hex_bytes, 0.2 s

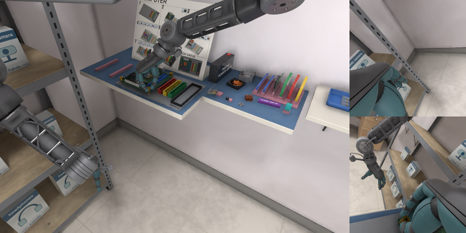R -102 450 719, 0 100 0, -98 0 -22, 6, tips 15 35 124, 23 56 125, 7 56 125, -10 43 55. L -307 732 498, 0 100 -1, 34 -1 -94, 96, tips 15 12 123, 21 -106 124, 4 -106 125, -13 -107 122. Camera 1364, 0 64 77, 100 0 0

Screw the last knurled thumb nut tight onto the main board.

8048007E3800800800FFF800800800800800800800800800800800800800800800800800800000800800800800800800800800800800800800
